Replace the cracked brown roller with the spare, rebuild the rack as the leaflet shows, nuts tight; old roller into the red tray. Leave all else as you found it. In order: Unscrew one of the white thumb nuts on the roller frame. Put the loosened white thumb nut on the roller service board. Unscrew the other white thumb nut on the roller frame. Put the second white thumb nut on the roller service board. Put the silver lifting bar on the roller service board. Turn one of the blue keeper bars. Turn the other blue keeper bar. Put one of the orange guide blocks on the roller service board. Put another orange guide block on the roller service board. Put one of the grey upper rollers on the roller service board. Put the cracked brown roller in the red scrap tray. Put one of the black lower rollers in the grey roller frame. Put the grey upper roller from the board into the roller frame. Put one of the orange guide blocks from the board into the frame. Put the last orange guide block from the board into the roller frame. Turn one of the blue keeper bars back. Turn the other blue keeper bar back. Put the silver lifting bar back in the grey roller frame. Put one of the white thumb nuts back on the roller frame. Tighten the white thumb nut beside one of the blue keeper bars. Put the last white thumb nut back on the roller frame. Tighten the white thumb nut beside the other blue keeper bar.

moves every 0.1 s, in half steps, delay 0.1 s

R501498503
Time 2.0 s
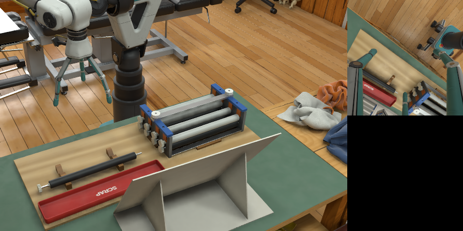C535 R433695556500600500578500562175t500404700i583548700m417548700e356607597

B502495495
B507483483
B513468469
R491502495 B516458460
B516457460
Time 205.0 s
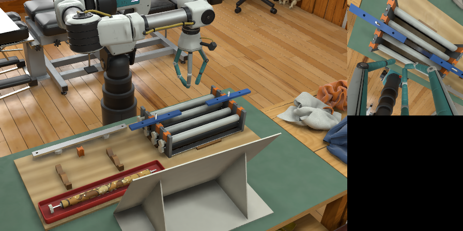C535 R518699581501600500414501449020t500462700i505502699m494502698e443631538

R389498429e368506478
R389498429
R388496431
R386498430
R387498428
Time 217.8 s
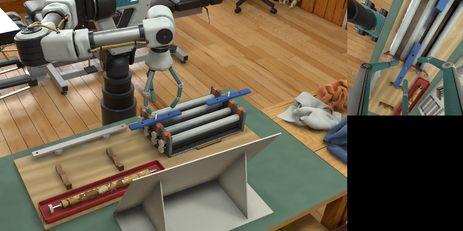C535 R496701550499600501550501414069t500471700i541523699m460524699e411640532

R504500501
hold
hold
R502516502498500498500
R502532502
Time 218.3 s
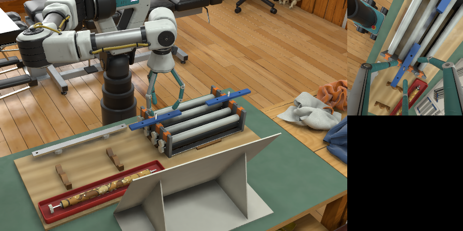C535 R496701550499600500551501414069t500471700i541523699m460524699e411641532

R500546502e492522498
R500546502e494520499
R499540504e494518499
R499526506e492512500
R498514508
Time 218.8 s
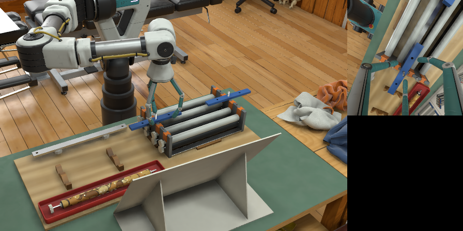C535 R496711550500600500551500414069t500471700i541523699m460524699e410645531

hold
hold
Rm499499500
hold
Rt500513500i492495500m508494500
Rt500516500m511493500
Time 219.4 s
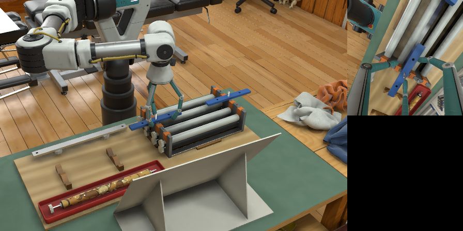C535 R496712550500600500552500414069t500471700i541524699m459524699e410645532

Rt500516499i491494500m517489499
Rt500516498i490494500m518487498
Ri490493499m517485497
Rt500516497i491493499m513484496
Rt500520494i493491498m509482496
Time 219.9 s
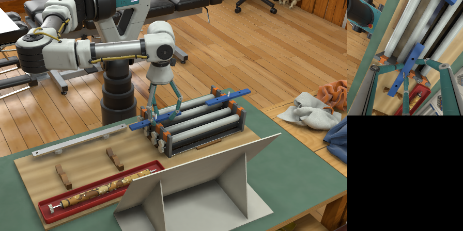C535 R496712550500600500552500414042t500490700i531520700m471521700e409645532

Rt500523492i495490497m505481495
hold
hold
hold
R499484504
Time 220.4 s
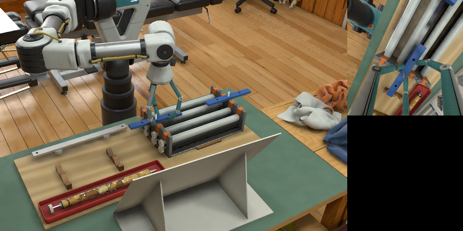C535 R496712550500600500552500414042t500493700i530523699m469520699e410645532

R502470502500506500500
R504468499500532500500
R507478495500566500500t500508496i504494501m498499501
R508492491500592500500t500513493i506490501m496498501
R508496490500602500500t500518491i508486501m495496502
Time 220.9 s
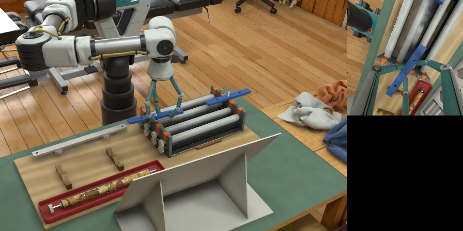C535 R497708549500600500530500405044t500492700i531523699m468522699e410643532

R507496487500606500500t500523489i508483500m494491501
R505496487500606500500t500526489i507481499m494487501e496492501
R503498484498606500500i505480498m493482499
R499498485498606500500
R497498485498606500500
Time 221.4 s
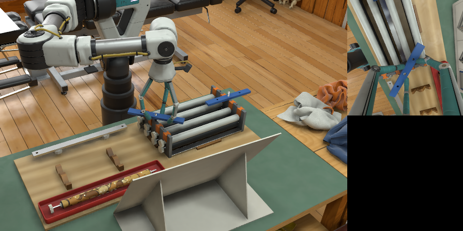C535 R498708547500600500461500408045t500493698i534520701m468523701e411642532

R497498487500600500500
R498496491500572500500
hold
hold
hold
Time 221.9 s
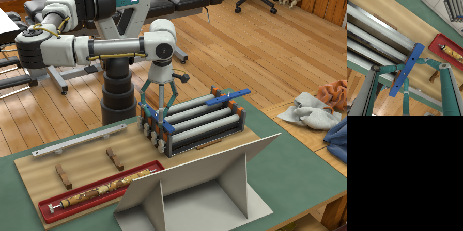C535 R497708544500600500414500449045t500493699i534520700m467523701e409642532

R502498502
R502500502500500500500
R502508502500504500500
R499516504500506500500
R499520504500506500500
R499518504
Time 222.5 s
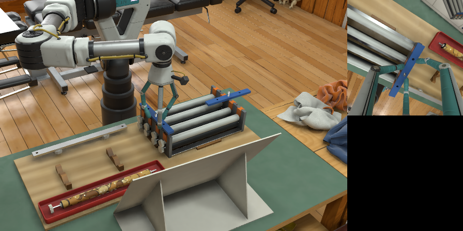C535 R497709544500600500413500451045t500493699i534520700m468523701e409642532

R501512504
hold
hold
hold
Rt500485500i512507500m488507500
Rt500488498i522513499m478513499
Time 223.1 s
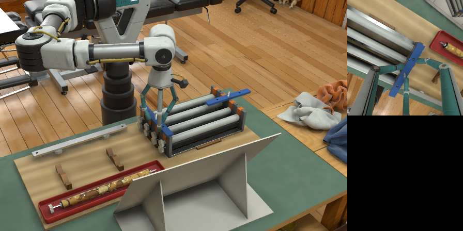C535 R497712544500600500412500452047t500492698i535521700m467523701e409644532

Rt500490497i525514499m475514499
Rt500490500i511508498m487508498
R500498502t500495503i496498500m503496500
Rt500498503i490494500m509492500
Ri491494500m508492500
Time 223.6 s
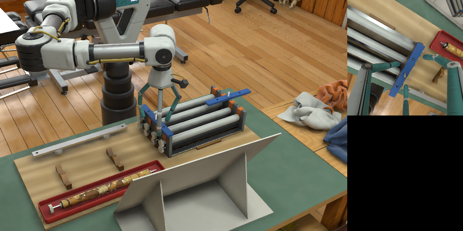C535 R497712544500600500412500452086t500476699i553531699m447533700e409644532

Rm504496500
hold
Rm501499500
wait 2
R502474502
R503452505
R515430514e516464501
